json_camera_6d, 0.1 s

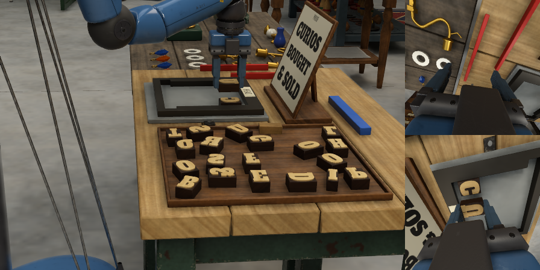R 62 -127 1626, -2 93 36, -99 2 -11, 49. L 75 -262 1931, -2 93 36, 24 36 -90, 94. Base. Camera 536, 2 -93 -36
{"right": {"position": [0.062, -0.127, 1.626], "rotation": [0.112, 0.361, -0.926, -0.993, 0.022, -0.112], "gripper": 0.049}, "left": {"position": [0.075, -0.262, 1.931], "rotation": [0.971, -0.067, 0.229, 0.237, 0.357, -0.903], "gripper": 0.094}, "base": [0.000, 0.000, 0.000]}

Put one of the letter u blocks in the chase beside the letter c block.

{"right": {"position": [0.061, -0.119, 1.630], "rotation": [0.114, 0.360, -0.926, -0.993, 0.022, -0.113], "gripper": 0.039}, "left": {"position": [0.075, -0.262, 1.931], "rotation": [0.971, -0.068, 0.229, 0.237, 0.357, -0.903], "gripper": 0.094}, "base": [0.000, 0.000, 0.000]}
